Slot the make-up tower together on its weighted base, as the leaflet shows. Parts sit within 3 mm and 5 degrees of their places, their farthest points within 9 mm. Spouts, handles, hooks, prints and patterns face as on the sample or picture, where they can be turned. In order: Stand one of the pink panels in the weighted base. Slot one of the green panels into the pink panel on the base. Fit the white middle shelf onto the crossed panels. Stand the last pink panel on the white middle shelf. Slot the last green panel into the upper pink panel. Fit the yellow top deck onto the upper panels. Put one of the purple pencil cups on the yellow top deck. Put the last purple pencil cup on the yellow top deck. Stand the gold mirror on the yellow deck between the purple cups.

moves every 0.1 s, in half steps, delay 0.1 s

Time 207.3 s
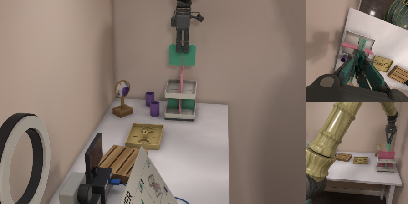C524 R531619661500600500487500401004e616507595

R499504498
hold
hold
hold
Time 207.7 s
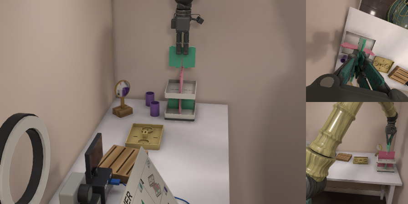C524 R531621661500600500487500401004e616507595

hold
hold
R499498496
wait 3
R501504497
R503512495
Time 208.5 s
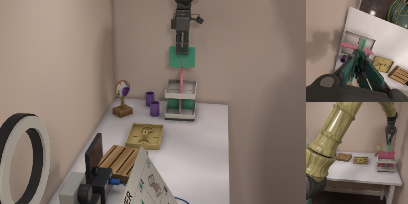C524 R530621661500600500487500401004e616507595

R500518494
R501520496
R501520497e497506509
R499518498e497508511
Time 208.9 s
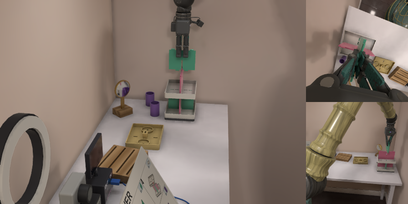C524 R531624660500600500487500401004e615508595

R499518498
R499520498
R499520498
R500524500
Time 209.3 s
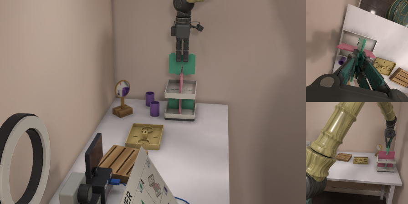C524 R531629660500600500487500401004e614509597

R500532500
R500540500
R500542500e488516514
R499538498e490516516
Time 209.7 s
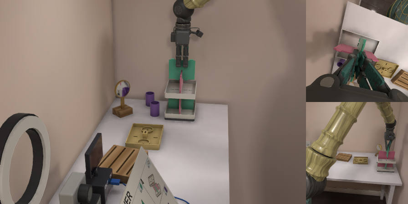C524 R531636660500600500487500401004e611512598

R501536497
R501532497
R500526500
R500520500
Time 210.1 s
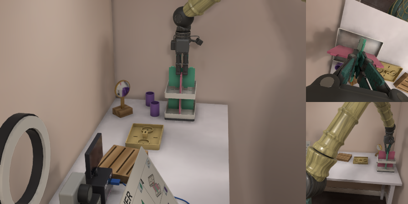C524 R531644660500600500487500401004e609515601

R499520498
R499520498
hold
R500514500
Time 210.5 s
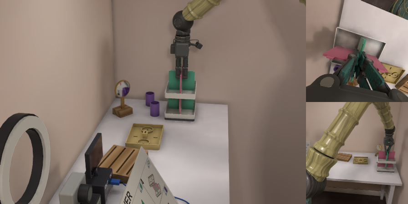C524 R531647660501600500487500401004e607516601

hold
hold
R500508500
R500502500500500500516
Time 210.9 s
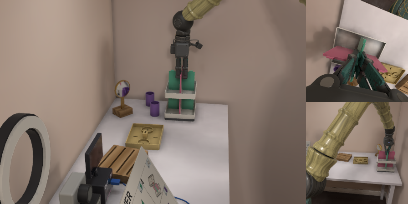C524 R531647660501600500487500401004e607517601

hold
hold
hold
R499494498
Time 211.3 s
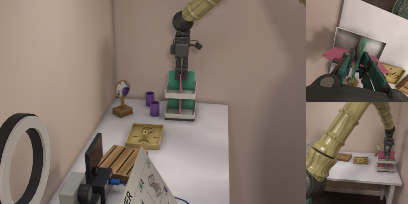C524 R531648660501600500487500401022e607517601

R499482498
R499468498e516488499
R501452497
R501446496
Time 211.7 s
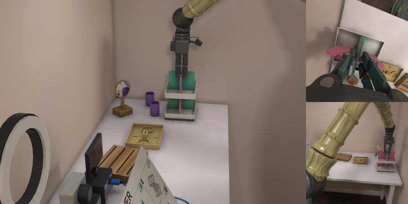C524 R531643660501600500487500401022e609515601

R483456474500494500500
R466476448500482500518
R452504429500462500500e488500487
R447526420499446498500e484512501
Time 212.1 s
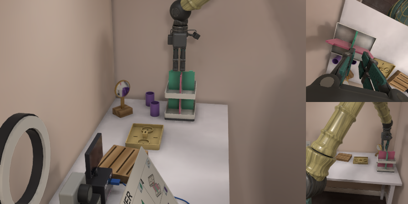C524 R526636652500600501497501400025e610511596

R449540420499438498500e480518509
R450542422500434500500
R449542420498430501500
R449542420498430501500
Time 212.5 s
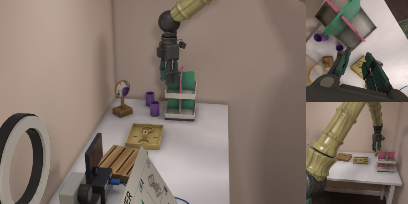C524 R514644635501600501544500410040e605514597

R450544423498432501500e471530515
R451546425498434501500e469534516
R451548425499434503500e464538513
R453550425501434502500e461540510
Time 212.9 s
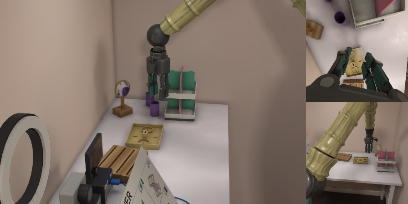C524 R504654618501600500583499444040e598521599

R454550429500440500500
R459550438498452501500
R468548452498468501500
R478544465499482503500
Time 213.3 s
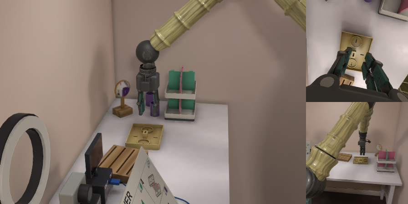C524 R494665603501600500598499482040e588530600

R488534481
R495526491500498500500
R499516498500500500500
R500510500
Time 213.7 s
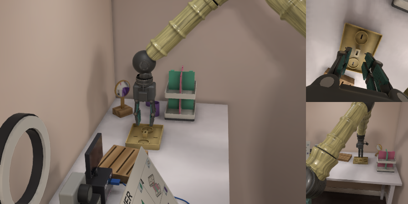C524 R492673600501600500599499488040e582534598

hold
hold
hold
R502510499e498508507
R501522497e494514506
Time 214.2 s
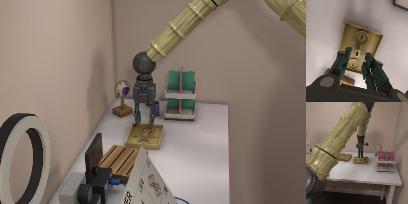C524 R492673600500600500599500488040e582535598

R499532498e486518502
R500536500e484520501
R500534500e486520502
R500532500e486518502
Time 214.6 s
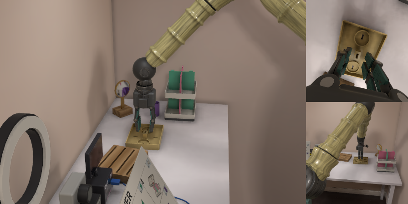C524 R492680600501600500599499488040e579539599

R500526500e489514499
R499518498500500500460e492510501
R499510498e496506501
R500502500e500500500
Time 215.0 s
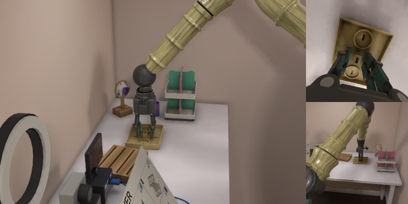C524 R492686600501600500599499488039e577542600

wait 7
R500502500
hold
hold
R500488500
